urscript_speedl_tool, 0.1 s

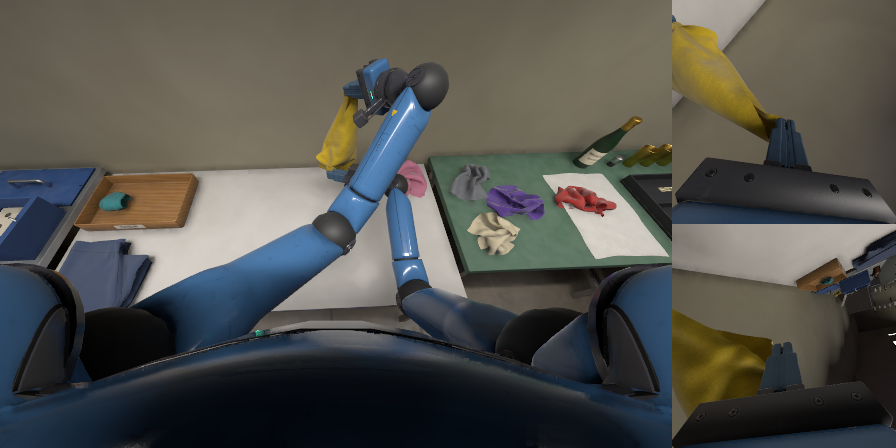R -16 577 529, -86 25 45, -49 -14 -86, 2. L 37 315 568, -54 41 73, -38 -90 22, 2. Base. Head 0 60. Camera 861, 0 87 50, 100 0 0

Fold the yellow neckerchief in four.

speedl(in_tool([-0.014, 0.099, -0.013, -0.06, -0.03, -0.10]), a=5) # right
rq_move(246) # right
speedl(in_tool([-0.018, -0.006, 0.000, 0.00, 0.00, 0.00]), a=5) # left
rq_move(254) # left
set_base([0.000, 0.000, 0.00])
set_head([0.00, 0.00])
